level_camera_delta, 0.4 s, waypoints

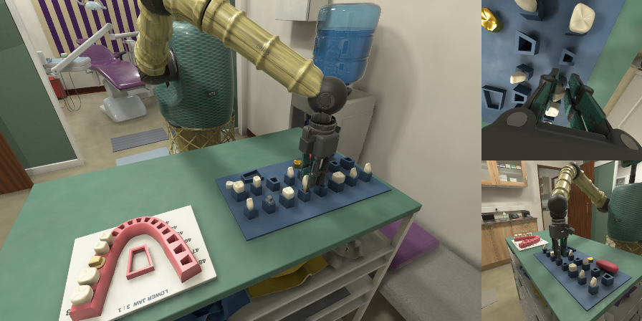R 195 399 533, 0 100 0, 38 0 -93, 20. Base. Camera 478, -1 54 84, 100 2 0

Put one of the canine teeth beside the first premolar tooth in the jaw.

R477446493500493500492 B500500500
